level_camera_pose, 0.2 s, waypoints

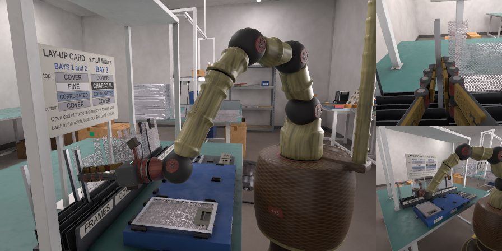R -300 263 681, -97 15 21, 22 0 98, 8. Base. Camera 1152, 0 17 98, 100 2 0
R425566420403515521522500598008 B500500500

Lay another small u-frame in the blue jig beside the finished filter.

R423552421403515521521501598006 B500500499
